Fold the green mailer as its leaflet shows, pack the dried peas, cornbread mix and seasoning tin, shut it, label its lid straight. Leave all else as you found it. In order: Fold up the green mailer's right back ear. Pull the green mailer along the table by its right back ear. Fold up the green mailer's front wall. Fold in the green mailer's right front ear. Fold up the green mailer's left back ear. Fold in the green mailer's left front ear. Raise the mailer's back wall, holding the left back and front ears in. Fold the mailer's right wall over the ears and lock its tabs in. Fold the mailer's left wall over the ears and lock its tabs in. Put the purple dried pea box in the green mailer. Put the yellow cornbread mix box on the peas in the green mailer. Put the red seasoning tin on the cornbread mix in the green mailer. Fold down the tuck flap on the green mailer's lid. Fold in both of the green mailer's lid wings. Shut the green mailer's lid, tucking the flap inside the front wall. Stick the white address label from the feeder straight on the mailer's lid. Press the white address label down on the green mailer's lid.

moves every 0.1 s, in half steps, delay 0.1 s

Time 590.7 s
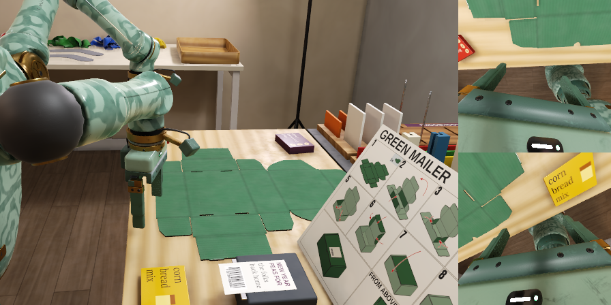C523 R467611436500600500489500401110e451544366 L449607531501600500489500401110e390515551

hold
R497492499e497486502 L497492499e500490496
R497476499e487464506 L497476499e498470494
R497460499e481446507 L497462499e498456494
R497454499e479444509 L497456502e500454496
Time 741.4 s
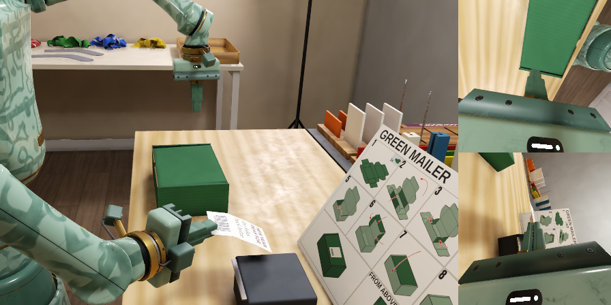C523 R497603418564513576517402503000e421539353 L485589524504600497402503479000e433510573

R464490602
R462492603500498500500
R462490603
R464490602500498500500
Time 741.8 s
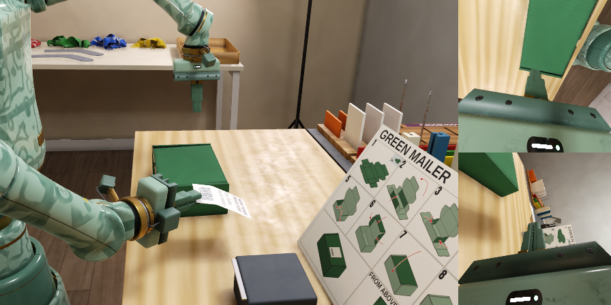C523 R488601440563513577517402502000e425543356 L485589524504600497402503479000e433510573

R464490602499496498500e537526528
R464490599e542528535
R468490590e538530537
R471494576e536528537
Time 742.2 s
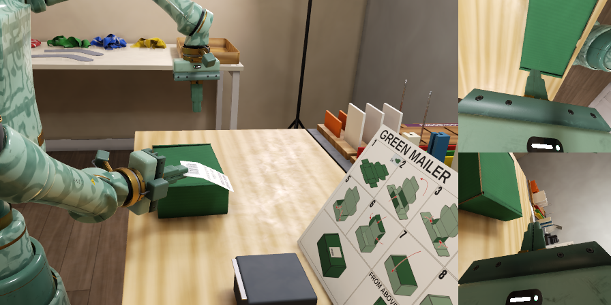C523 R480599462561513578517401503000e434549363 L485589524504600497402503479000e433510573

R480494554500498500500
R488496534
R494496516
hold
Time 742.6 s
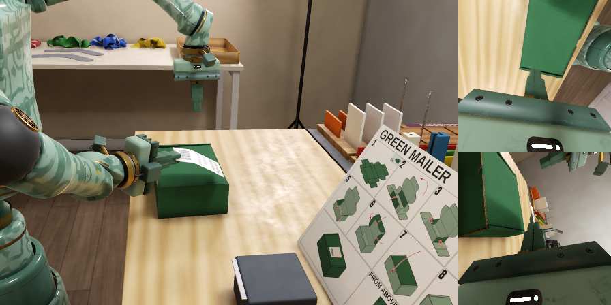C523 R476598473561513578517402503000e438552368 L485589524504600497402503479000e433510573

R500500500
hold
R498500504
R491502527
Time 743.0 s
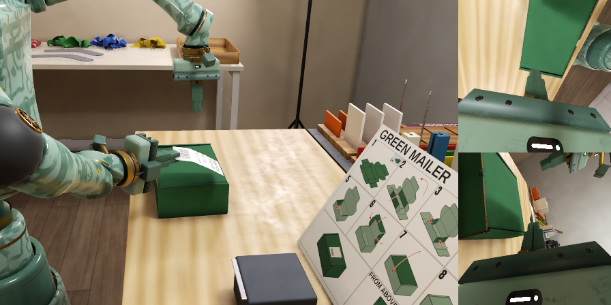C523 R476598473561513578517402503000e438553368 L485589524504600497402503479000e433510573

R485506555
R484510567
R484508567e530532554
R484510563e527530556
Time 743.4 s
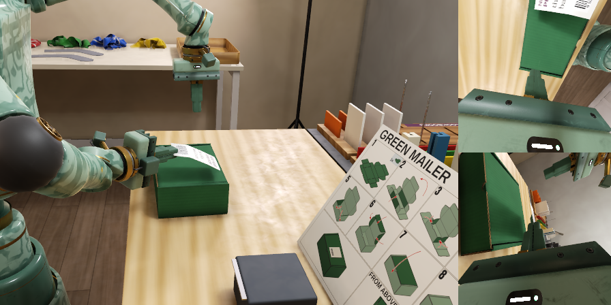C523 R474600485561513578517401503000e444560378 L485589524504600497402503479000e433510573

R485512557e519530552 L498502494
R489522538 L499522469
R492530517 L500542441
R493528504 L500552426
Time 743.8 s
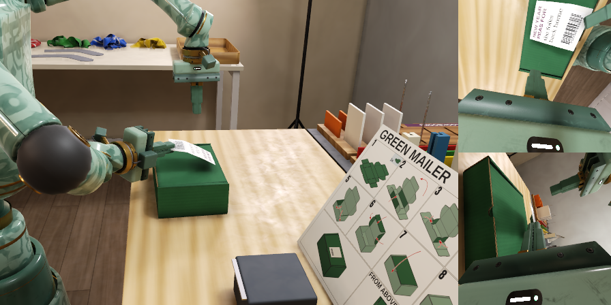C523 R471604495561513578517401503000e446566387 L485593520504600497402503479000e436513568

R494522499 L500552426
R492520498 L498554427
R492520498 L497552433501500497500
R493520497 L499544458
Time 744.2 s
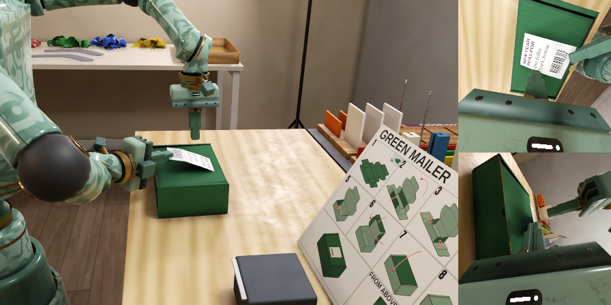C523 R469609495561513578517401503000e444569388 L485605504503600497402503479000e441522554

R494518499 L500534486
R497512502 L500532500e502516492
R498504501 L499532503
L497532499
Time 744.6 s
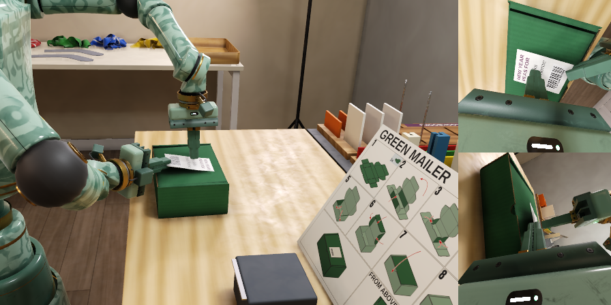C523 R469612496561513578517402503000e443571388 L485613500504600498402504479000e441527551

L497528499
L500518500
hold
hold
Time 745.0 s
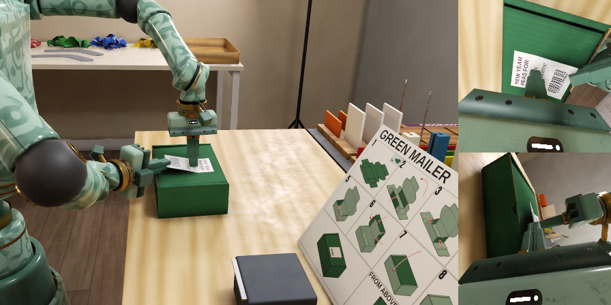C523 R469613495561514578518402504000e443570388 L485616500504600498402504479000e441529551

R501492502
R501490502501500497510
R503490501501500497508
R497492499502500499507
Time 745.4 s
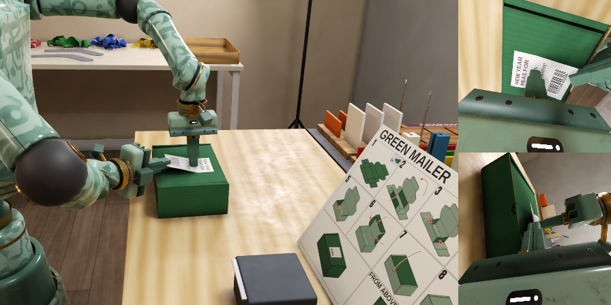C523 R469611495561514578517402504010e444570388 L485617500504600498402503479000e441529551

R475496495e497500495
R453500490e490506492 L501506502
R447502489 L501496502
R454506492 L503486501
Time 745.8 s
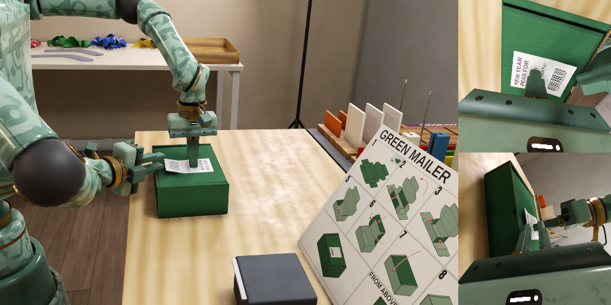C523 R462611494561513578517402503015e442571387 L485617500504600498402504479000e441529551

R467522497 L517480504
R487534501 L530484507
R505526504 L536496508
R517512504 L535506506
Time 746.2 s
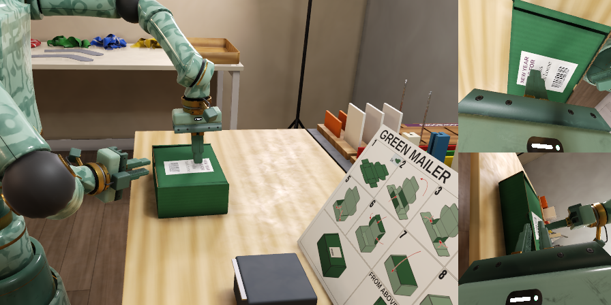C523 R457616493561513578517401503015e439575388 L489614501504600498402504479000e442530550

R514504503 L522512505
L506516501
hold
hold
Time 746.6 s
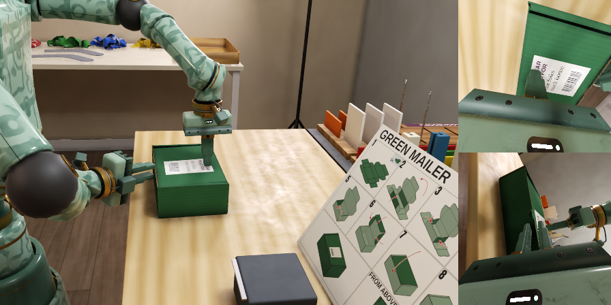C523 R459617494561513578517402503015e440575388 L493617502504600498402504479000e441533548

hold
L500504500
hold
L494506499
L486506497
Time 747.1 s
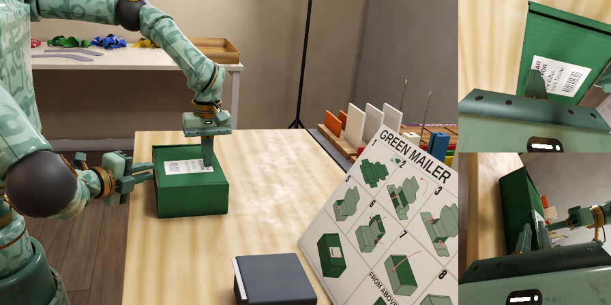C523 R459617494561513578517402503015e440575388 L493617502504600498402504479000e441533548

L472506494
L456508490
L442508487
L435508487
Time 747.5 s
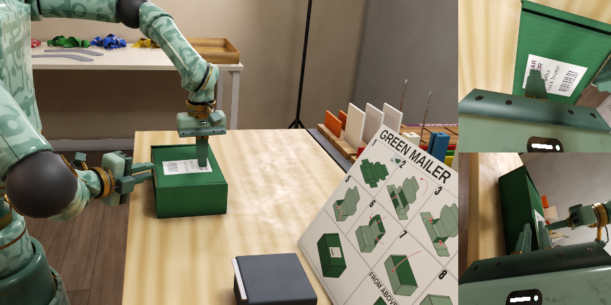C523 R459617494561513578517402503015e440575388 L487617501505600498402505479000e441530551

L435508487
L436506486
L443506489
L454506492
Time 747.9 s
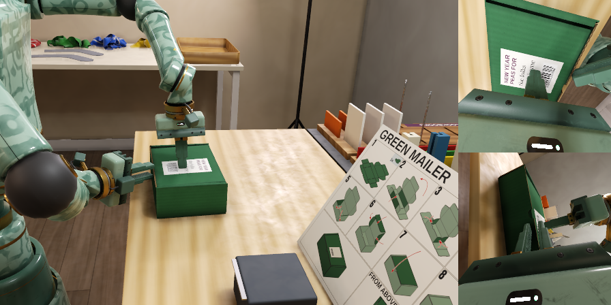C523 R459617494561513578517402503015e440575388 L475617498505600498402505479000e441526554

L468506495
hold
L492504498
hold
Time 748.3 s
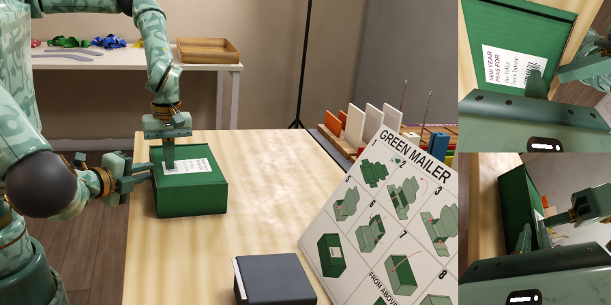C523 R459617494561513578517402503015e440575388 L471617497505600498402505479000e441525554

hold
R495480492 L498476501
R491460482 L500450504
R495442474e506462465 L501442516497496499500
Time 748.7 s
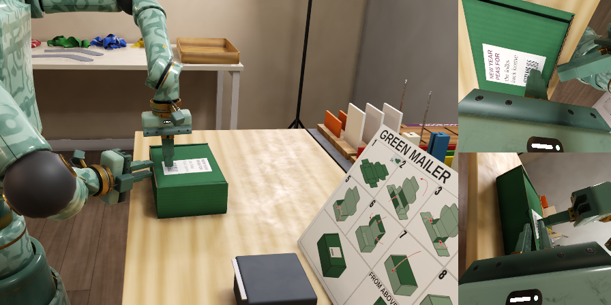C523 R458613492561513578517402503015e439573385 L470612497504600498402504479000e441522556

R507432470e510450460 L497448533496492498510
R518434465 L493458559497488495508
R527440457500500500508 L485468581497486495508
R532452446 L481470588495484496500
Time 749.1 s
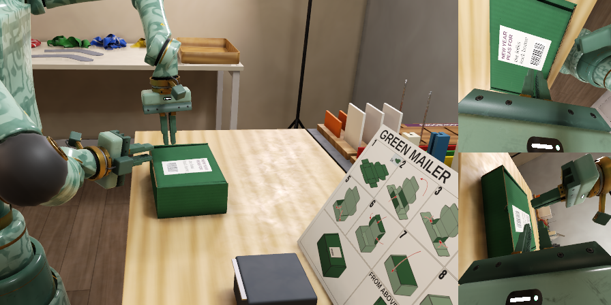C523 R462599483561514578518402504023e440561375 L469603509508600495404506471010e436514569

R538462440502500499515 L482470590494482494521
R541466438 L482470590494482494500
R543466437500500500532e469442451 L482472590494482494513e439476580
R541466435e464444455 L482472590496482493500
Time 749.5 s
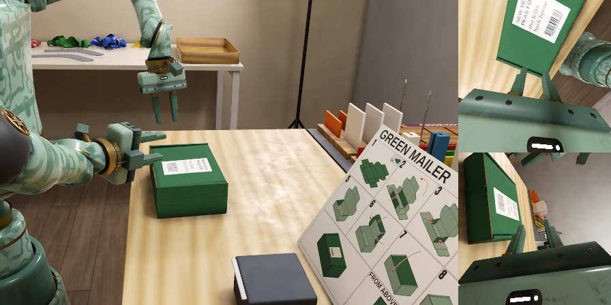C523 R471591470561514578517402503068e433548363 L465596529514599492410509458044e424508588

R539468439e461454461 L484470589497484495526
R524482463 L484474579495486496500e431502566
R507494488 L487478568495488496500e433520562
L492484550498490497500e450522544
